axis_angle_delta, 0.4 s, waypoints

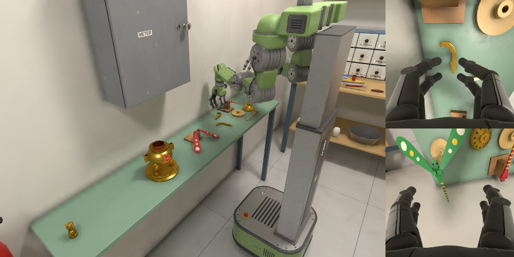R 471 -450 266, 25 -5 -97, 17 99 0, 126, tips 18 -74 147, 18 74 147, -18 74 147, -18 -74 147. L 519 -81 78, 6 1 -100, -100 0 -6, 32, tips 18 24 147, 18 -24 146, -18 -24 147, -18 24 146. Base. Camera -353 1184 788, 57 -65 -50, -77 -64 -4

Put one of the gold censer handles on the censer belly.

right position: 0.0 0.0 0.0; rotation: 0.66 0.73 0.18 0.1; thumb: 0.0 0.0 0.0; index: 0.0 0.0 0.0; middle: 0.0 0.0 0.0; ring: 0.0 0.0 0.0
left position: 0.0 -1.0 -1.7; rotation: -0.07 0.32 0.95 11.6; gripper: 3.2; thumb: 0.0 0.0 0.0; index: 0.0 0.0 0.0; middle: 0.0 0.0 0.0; ring: 0.0 0.0 0.0
base: 0.0 0.0 0.0
